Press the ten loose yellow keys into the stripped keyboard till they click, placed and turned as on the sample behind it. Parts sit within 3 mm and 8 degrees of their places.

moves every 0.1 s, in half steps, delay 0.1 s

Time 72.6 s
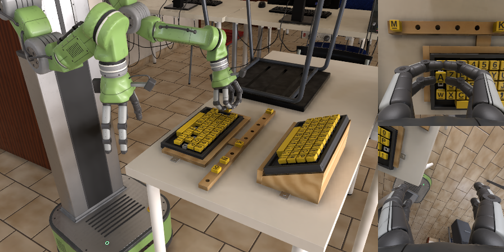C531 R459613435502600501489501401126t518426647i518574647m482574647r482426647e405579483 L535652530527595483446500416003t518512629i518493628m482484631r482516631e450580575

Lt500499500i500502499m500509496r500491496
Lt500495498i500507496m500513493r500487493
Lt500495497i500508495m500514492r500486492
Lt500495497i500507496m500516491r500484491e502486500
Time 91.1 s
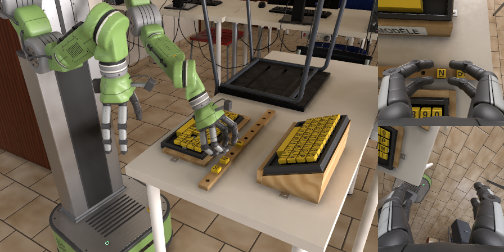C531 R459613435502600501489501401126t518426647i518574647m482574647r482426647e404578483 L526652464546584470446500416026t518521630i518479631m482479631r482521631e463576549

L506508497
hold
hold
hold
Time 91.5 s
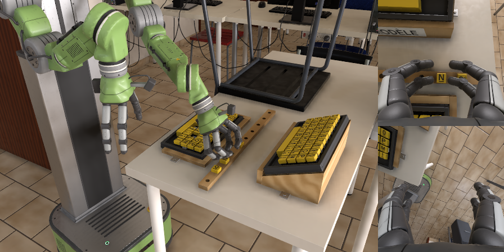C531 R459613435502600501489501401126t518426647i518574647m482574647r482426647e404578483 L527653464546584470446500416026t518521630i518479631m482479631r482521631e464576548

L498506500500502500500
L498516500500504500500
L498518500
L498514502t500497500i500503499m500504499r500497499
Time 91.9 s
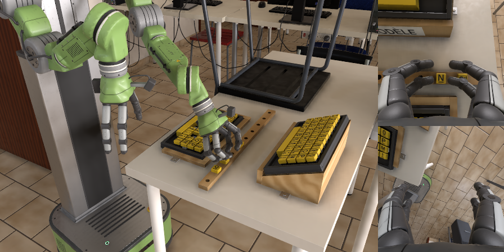C531 R459613435502600501489501401126t518426647i518574647m482574647r482426647e404578483 L527656464545584470445500417026t518521630i518479631m482479631r482521631e464576547

L498508502500500500500t500491500i500505499m500506499r500495499
Lt500495500i500505500r500495500
Lt500497500i500505500m500505500r500495500
L498500500t500499500i500505500m500505500r500495500
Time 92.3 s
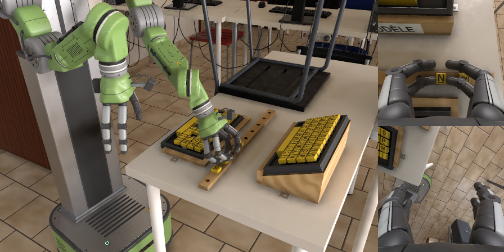C531 R459613435502600501489501401126t518426647i518574647m482574647r482426647e404578483 L527657464546584470445500417014t518515630i518485630m482484631r482517631e464576547

Lt500498500i500505500m500499500r500500499
L500500502t500497500m500500499r500500499
Lt500501500i500501500m500503499r500497499
L500498502t500499498i500504497m500507497r500493497
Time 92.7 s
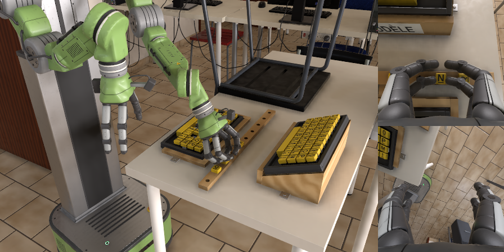C531 R459613435502600501489501401126t518426647i518574647m482574647r482426647e404578483 L527657464545584470445500417008t518513631i518489630m482484631r482517630e465576546

L498492502t500496497i500508495m500512495r500489495
L498486502t500494496i500510494m500514492r500486493
L498478500i500507496
L498472502t500498499
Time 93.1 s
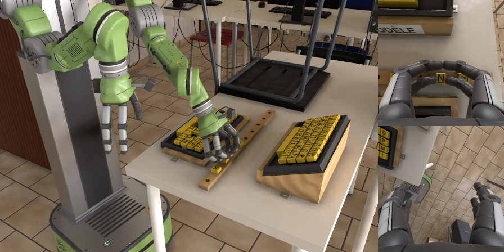C531 R459613435502600501489501401126t518426647i518574647m482574647r482426647e404578483 L527655464546584470445500417000t518509627i518496626m482484631r482517631e464576547

L491468522t500502501i500497502m500509496r500491496
L484464541t500505503i500493504m500505498r500495498
L472468567t500504502i500494503
L463474585t500500499i500500499m500509496r500491496
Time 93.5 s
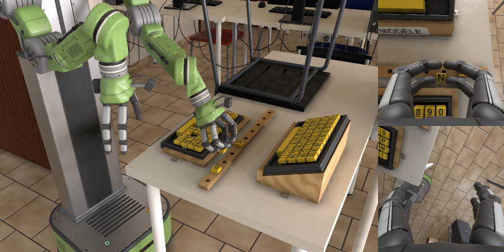C531 R459613435502600501489501401126t518426647i518574647m482574647r482426647e404578483 L523648471545584469445500417006t518513629i518491629m482484631r482517631e459577557

L459484596t500495497i500507496m500513493r500487493
L459490598i500508495m500514492r500486492
L461494597i500505497
L461500595i500502499
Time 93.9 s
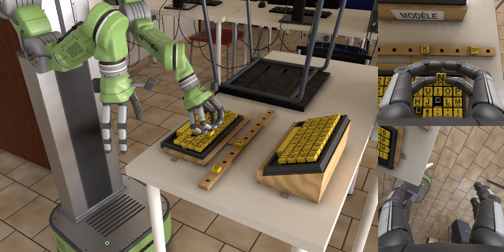C531 R459613435502600501489501401126t518426647i518574647m482574647r482426647e404578483 L514645493545584469444500417000t518509627i518496626m482484631r482517631e449578576

L460508593502498500500t500502502i500497502m500509496r500491496
L463514587t500505503i500493504m500505498r500495498
L472520567t500504502i500494503
L481524546t500500499i500500499m500509496r500491496
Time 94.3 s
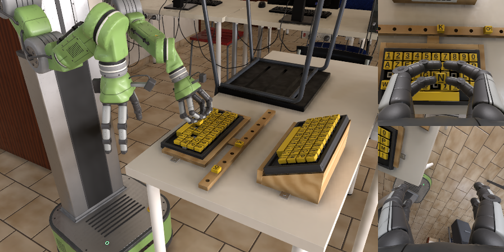C531 R459613435502600501489501401126t518426647i518574647m482574647r482426647e405578483 L507648509545584470445500416007t518513629i518491629m482484631r482517631e440575590

L490518524t500495497i500507496m500514493r500487493
L495510509t500494497i500508495m500514492r500486492
L498504502i500505498
Lt500499499
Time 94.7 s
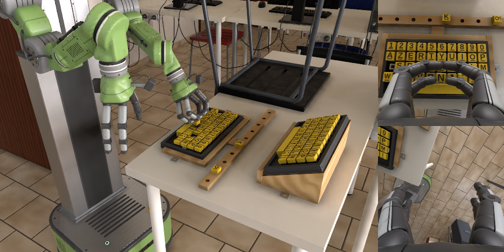C531 R459613435502600501489501401126t518426647i518574647m482574647r482426647e405578483 L506651511546584470445500416000t518509627i518496626m482484631r482517631e439575592

Lt500503501i500497502m500509495r500491496
Lt500505503i500494504m500505498r500495498
Li500494503
L498504500498498500500t500497499i500504498m500513493r500487493
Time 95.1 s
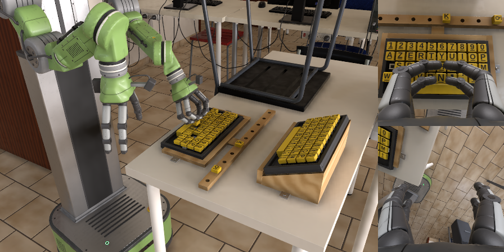C531 R459613435502600501489501401126t518426647i518574647m482574647r482426647e405578483 L506651511546584470445500416006t518513629i518491629m482484632r482517631e439575592

L496510501498496498500t500488493i500516489m500523485r500477486
L496512501t500484488i500522482m500529477r500470478
L498510502500498500500t500488492i500517487m500530477
L498508502t500493496i500513491m500526482r500474483
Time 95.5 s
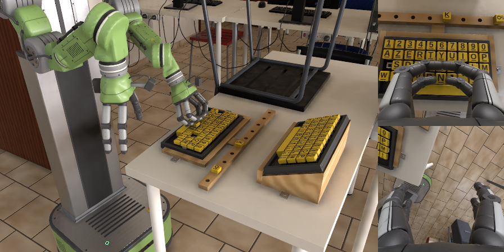C531 R459613435502600501489501401126t518426647i518574647m482574647r482426647e405578483 L506653511547583471447500415000t518507626i518496626m482484631r482516631e440576592

L498508502t500497498i500507495m500521487r500480488
L500512500t500501500i500502498m500515491r500485492
L500516502t500506502i500495501m500509495r500492496
L500520502t500507503i500492503m500505498r500496498
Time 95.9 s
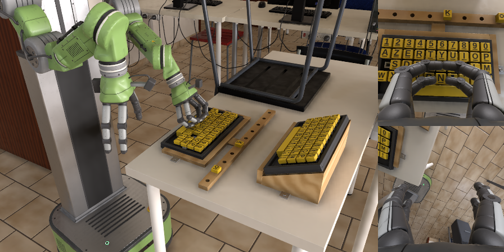C531 R459613435502600500489501401126t518426647i518574647m482574647r482426647e405578483 L506654511546584471447500415000t518510627i518496626m482484631r482517631e440576591

L500520502
L500512502t500504502i500493503m500502500r500497500
L501508504t500506501i500491502m500498501r500502501
L499504504t500507501i500490502m500495501r500505501
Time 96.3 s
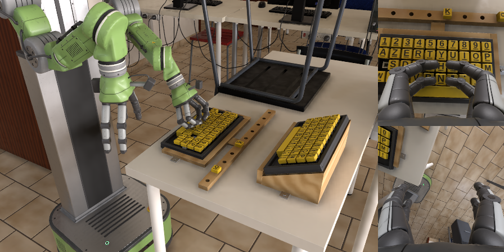C531 R459613435502600500489501401126t518426647i518574647m482574647r482426647e405578483 L506655510546584471447499415018t518518630i518484630m482484629r482517629e440576591

L499500504i500492501m500494501r500505501
L498498502m500494502r500506502
L498498502m500495502
Lm500496502
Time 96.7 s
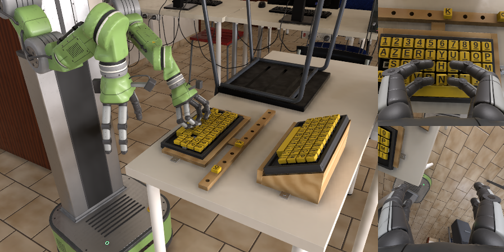C531 R459613435502600501489501401126t518426647i518574647m482574647r482426647e405578483 L506654511546584471447500415028t518522631i518478631m482478630r482522630e440576591

L498498502t500499500r500503501
L498492502
L498486500t500496500i500503500m500502500r500498500
L500484500t500495500i500505500m500505500r500495500
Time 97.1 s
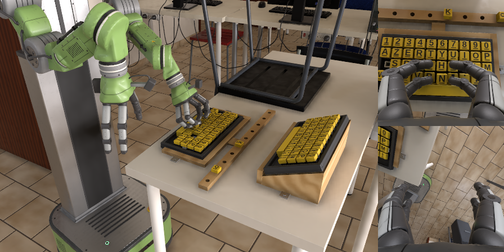C531 R459613435502600501489501401126t518426647i518574647m482574647r482426647e405578483 L506653511546584471447500415026t518521631i518479631m482477631r482523631e440576592

L498484502i500505500m500506499
L498490502t500501500i500501500m500501499r500499499
Lt500498498i500506497m500507496r500493496
Lt500501500i500501500m500502500r500497500
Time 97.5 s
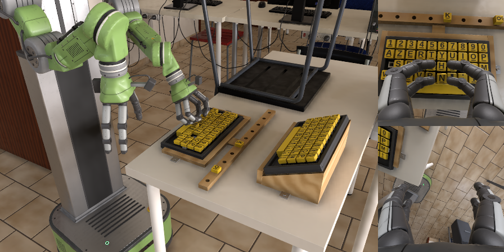C531 R459613435502600501489501401126t518426647i518574647m482574647r482426647e405578483 L506651511546584471447500415016t518517630i518485629m482484629r482517629e439575592

Lt500499499i500504498m500504499r500496499
Lt500500501i500500501m500500502r500500502
L500500498500502500500t500496501i500503501m500504501r500496501
L499502496500504500500t500496501
L500504498t500495500
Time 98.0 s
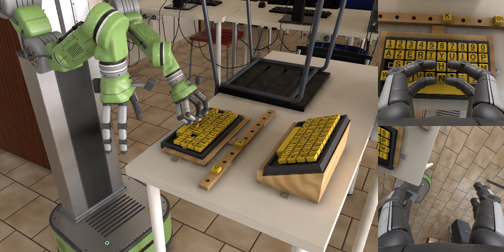C531 R459613435502600501489501401126t518426647i518574647m482574647r482426647e405578483 L506651510546584470446500416011t518514631i518487630m482487631r482513631e439576592

L498504500t500498499i500504498m500504498r500496498
L498504500t500499500i500501500m500501500r500499500
L498506502t500499500i500503499m500503499r500497499
L498512502t500496498i500506497m500507497r500493497
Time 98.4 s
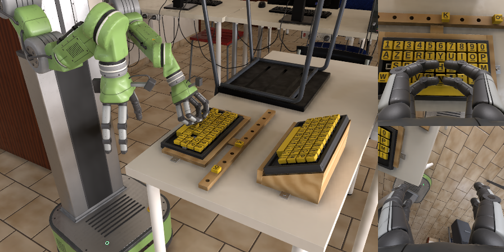C531 R459613435502600501489501401126t518426647i518574647m482574647r482426647e405578483 L506653510546584470446500416006t518512630i518489630m482490630r482510630e440576592

L501516504t500500501i500499501m500499501r500501501
L500516502t500501501
L501520504m500494503
L503520504m500494504r500505503
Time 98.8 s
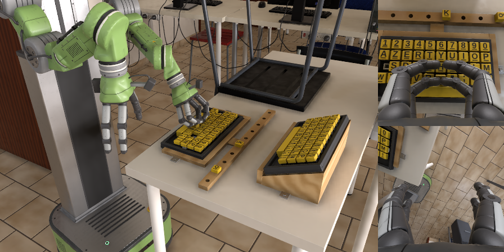C531 R459613435502600500489501401126t518426647i518574647m482574647r482426647e405578483 L506654510546584470446500416006t518511631i518490630m482493627r482507628e440576591

L505520505m500493506r500506504
L505520505m500492507r500507505
Lm500491508r500508506
Lm500490508r500508507
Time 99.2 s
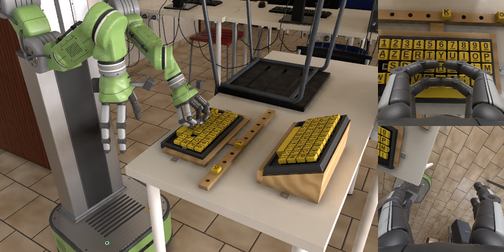C531 R459613435502600500489501401126t518426647i518574647m482574647r482426647e405578483 L506655510545584470446500416007t518511631i518489631m482492628r482508628e440577590

Lr500508506
L501510504m500490508r500509507
L498496502m500489508r500510507
L502480500t500502500i500497500m500486507r500513507
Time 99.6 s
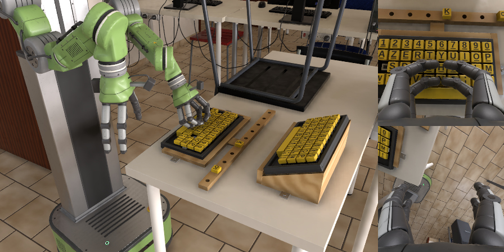C531 R459613435502600501489501401126t518426647i518574647m482574647r482426647e405578483 L506655510545584470446500416007t518512631i518489631m482489631r482512631e440576591

L520470487t500508500i500492500m500481504r500517504
L540466469t500509500i500491500m500487499r500510499
L560472454m500499496r500501496
L572482444m500505496r500496496
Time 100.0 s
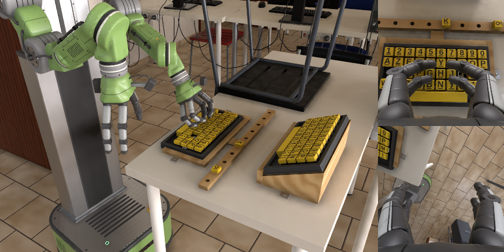C531 R459613435502600501489501401126t518426647i518574647m482574647r482426647e405578483 L514649505546584470446500416024t518520631i518480631m482473633r482525633e443577585

L579492439
L581500438500502498500
L578506441
L570510446
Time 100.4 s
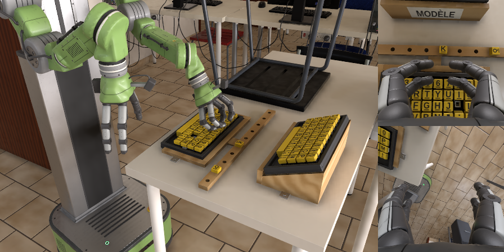C531 R459613435502600501489501401126t518426647i518574647m482574647r482426647e404578483 L531649492546583470445500417026t518521631i518479631m482478631r482521631e455578569

L554514459
L536516472
L518514485
L505508495
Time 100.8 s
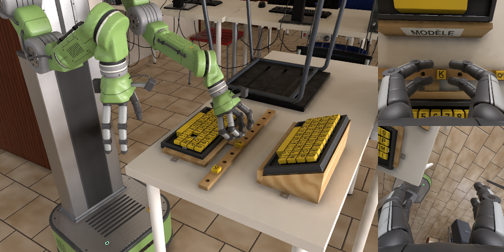C531 R459613435502600501489501401126t518426647i518574647m482574647r482426647e404578483 L540652485546583470445500417026t518521631i518479631m482478631r482521631e463578560

L500504502
hold
hold
hold
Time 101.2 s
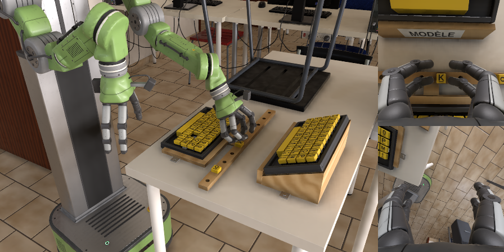C531 R459613435502600501489501401126t518426647i518574647m482574647r482426647e404578483 L540653485546583470445500417026t518521631i518479631m482478631r482521631e463578560

L498508500500498500500
L496516501
L496518501
L498514502t500498500i500503500m500503500r500497500
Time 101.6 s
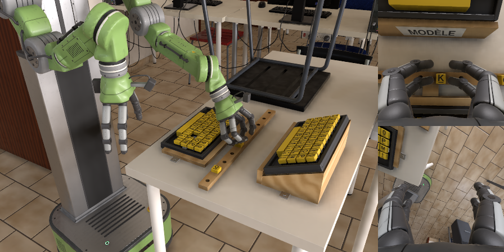C531 R459613435502600501489501401126t518426647i518574647m482574647r482426647e404578483 L540656485546583470446500416026t518521631i518479631m482478631r482521631e463578559

L500506500t500492500i500505500m500509500r500491500
L498504502t500490500i500505500m500506500r500495500
Lt500497500i500505500m500506500r500495500
Lt500499500i500505500m500501500r500499500
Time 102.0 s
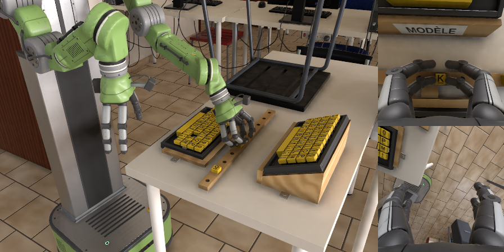C531 R459613435502600501489501401126t518426647i518574647m482574647r482426647e404578483 L540657485546583470446500416012t518513631i518484631m482484631r482516631e464578559

Lt500499500i500505500m500501499
Lt500497500r500499499
L500500500t500500499i500502499m500505498r500495498
L500498500t500499497i500505496m500509496r500491495
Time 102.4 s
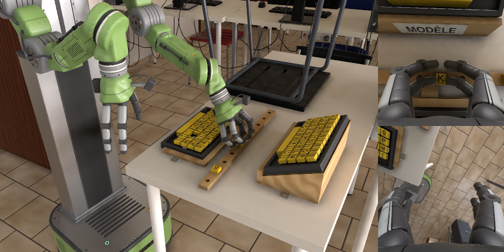C531 R459613435502600501489501401126t518426647i518574647m482574647r482426647e404578483 L540657485546583470446500416007t518512630i518489630m482484631r482516631e464578559

L500494500t500496496i500509494m500514493r500487493
L498486502i500509494m500515492r500486492
L498478502i500506497
L496472503i500503499
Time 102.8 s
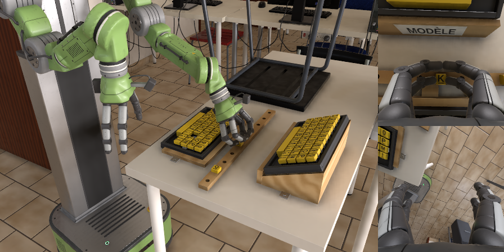C531 R459613435502600501489501401126t518426647i518574647m482574647r482426647e404578483 L540655485546583470446500416000t518509627i518496626m482484631r482516631e463578559

L483464505t500502501i500497502m500509496r500491496
L463462512t500505502i500493503m500505498r500495498
L438466520t500504502i500494503
L419474527t500499500i500499500m500509495r500491495
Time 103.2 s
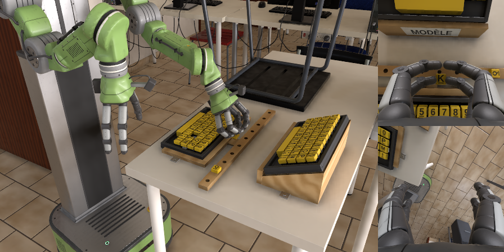C531 R459613435502600501489501401126t518426647i518574647m482574647r482426647e404578483 L533648487546583470446500416006t518513629i518491628m482484631r482516631e457578565

L408482531t500495497i500507496m500514492r500486492
L406492531t500495497i500508495r500485492
L410504531i500506497
L417512527i500503499
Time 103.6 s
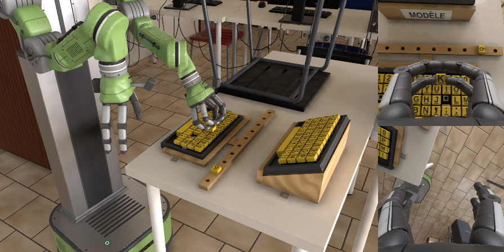C531 R459613435502600501489501401126t518426647i518574647m482574647r482426647e404578483 L514646493547583470446500416000t518509627i518496625m482484631r482516631e448577578

L437520522t500502502i500497502m500509496r500491496
L458526515t500505503i500493504m500505498r500495498
L479520507i500494503
L490510502t500500499i500500499m500509496r500491496
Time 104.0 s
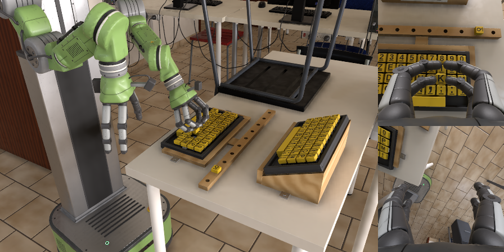C531 R459613435502600501489501401126t518426647i518574647m482574647r482426647e405578483 L505650496547583470446500416006t518513630i518491629m482484631r482516632e446577583

L496504501t500495497i500507496m500514493r500486493
Lt500494497i500508496m500515492r500485492
hold
Li500503499
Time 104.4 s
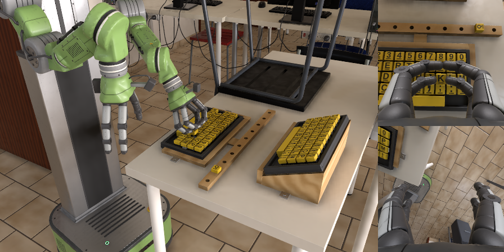C531 R459613435502600501489501401126t518426647i518574647m482574647r482426647e405578483 L504651496546583470446500416000t518509627i518496626m482484631r482516632e446577583

Lt500502501i500497501m500509495r500491495
L500504502500502500500t500505502i500493503m500505497r500495497
L500510502i500494503m500505498
L500512502500502500500t500496498i500505497m500515492r500485491
L498510500t500487492i500518488m500525483r500475483
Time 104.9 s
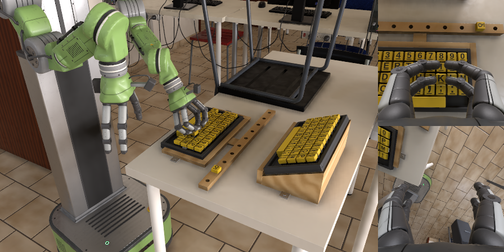C531 R459613435502600501489501401126t518426647i518574647m482574647r482426647e405578483 L505653496546583470445500417000t518510628i518494627m482484631r482517631e446578583

L498506500t500484489i500522483m500530477r500470477
L498506500t500490494i500515489m500528480r500472480
L500512502t500495497i500510493m500523485r500476485
L500516502t500499500i500505497m500518490r500482490
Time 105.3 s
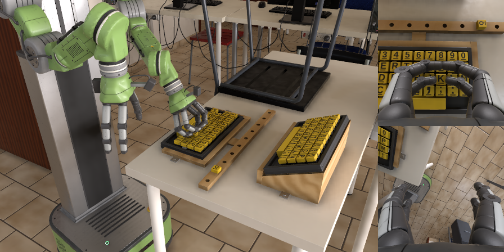C531 R459613435502600501489501401126t518426647i518574647m482574647r482426647e405578483 L505654496546583469444500417000t518507626i518496626m482484631r482517631e446578582

L500520502t500503501i500499500m500512494r500488494
L502520502t500505503i500495502m500509497r500491496
L501514504t500507502i500492502m500506497r500494497
L499510504t500509503i500487504m500499500r500500499
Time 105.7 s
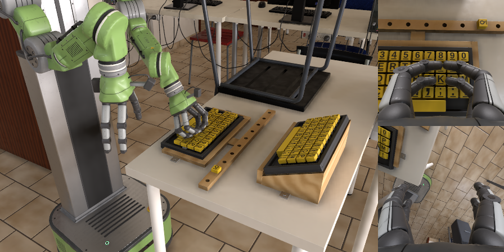C531 R459613435502600500489501401126t518426647i518574647m482574647r482426647e405578483 L505655496546583469444500417004t518512629i518492627m482484630r482517630e447578582

L499504504t500510502i500486503m500495500r500504500
L497500505500500500500m500495501r500505501
Li500494501m500494502r500506502
L497498505t500501500m500495502r500505502
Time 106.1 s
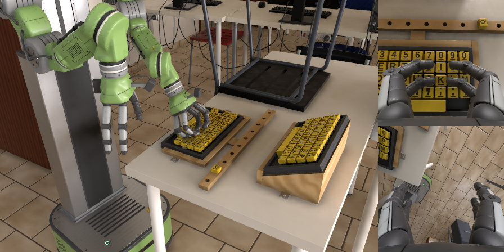C531 R459613435502600501489501401126t518426647i518574647m482574647r482426647e405578483 L505655496545584469444500417028t518522631i518478630m482480630r482520630e446578582

Lm500496502r500505502
L498498502t500499500m500497501
L500494500
L500488500t500496500i500503500m500502500r500498500
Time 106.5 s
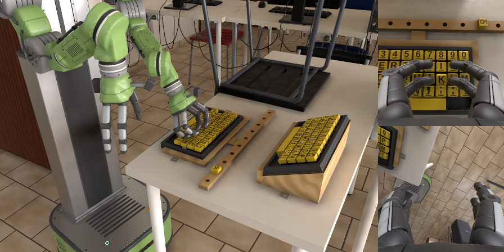C531 R459613435502600501489501401126t518426647i518574647m482574647r482426647e405578483 L504654496546584469444500417027t518521630i518478630m482477631r482524631e446578582

L500484500t500495500i500505500m500505500r500495499
L498482502m500505500r500494499
Lt500501500i500501500m500502499r500497499
Lt500498498i500506497m500507497r500493497
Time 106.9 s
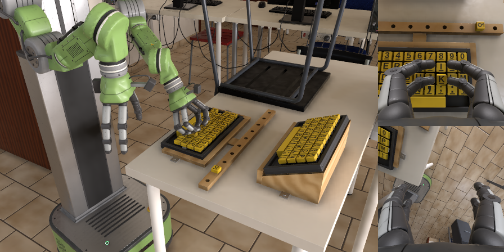C531 R459613435502600501489501401126t518426647i518574647m482574647r482426647e405578483 L504651496546584469444500417019t518517630i518482630m482481631r482519631e446577583

Lt500501500i500501500m500502500r500498500
Lt500499500i500504499m500504499r500496499
Lt500500501i500500501m500500501r500500501
L498500500500498500500t500496501i500504501m500504501r500496501
L498502498t500495500
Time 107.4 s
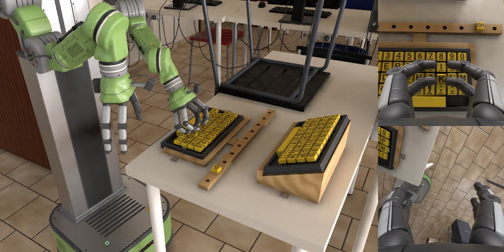C531 R459613435502600501489501401126t518426647i518574647m482574647r482426647e405578483 L504651496546584469445500417016t518517630i518485630m482485630r482515630e446577583

Lt500498500i500500501m500501500r500499500
L498502500t500498499i500504498m500504498r500496498
L500504500t500499500i500501500m500501500r500499500
L500508500t500499499i500504499m500503499r500497499
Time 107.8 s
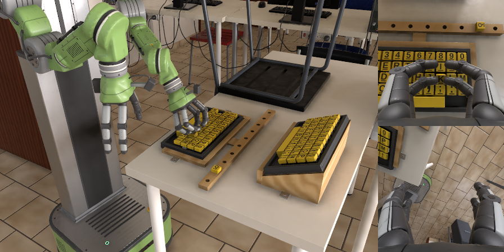C531 R459613435502600501489501401126t518426647i518574647m482574647r482426647e405578483 L504652496546584470445500416008t518513630i518489630m482489630r482512630e446578583

L500510502t500496498i500507497m500507497r500493497
L501514504t500499500i500501500m500501500r500499500
L501516504i500497502m500498502r500502502
L501520504t500501502m500495504r500504503
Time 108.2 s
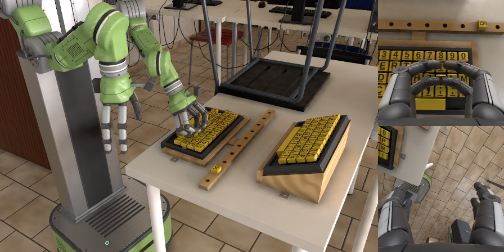C531 R459613435502600501489501401126t518426647i518574647m482574647r482426647e405578483 L505654496546583470445500416003t518511630i518491629m482492628r482507628e447578582

L503522504i500497501m500495504r500505503
L503522504m500494504r500506504
L503516504m500493505r500507505
hold
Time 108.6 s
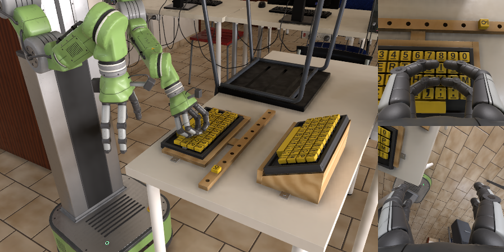C531 R459613435502600501489501401126t518426647i518574647m482574647r482426647e405578483 L505655495546584470445500416007t518511631i518489631m482492628r482508627e447578581

L501514506m500492506r500509506
Lm500491507
L501510506r500510507
L499496504m500490508r500511508
L500480498t500503500i500498500m500487507r500513507
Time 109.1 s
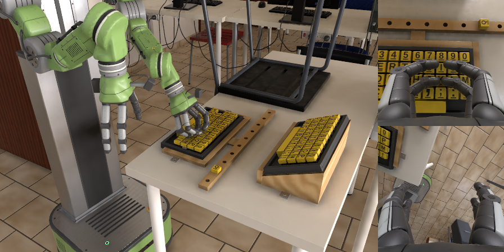C531 R459613435502600501489501401126t518426647i518574647m482574647r482426647e405578483 L505654496545584470445500416007t518511631i518489631m482488632r482513632e447578581

L506470477t500508500i500492500m500482504r500518504
L516466451t500509500i500491500m500488499r500511499
L524472423500498498500m500498496r500502496
L530484406m500504496r500496496
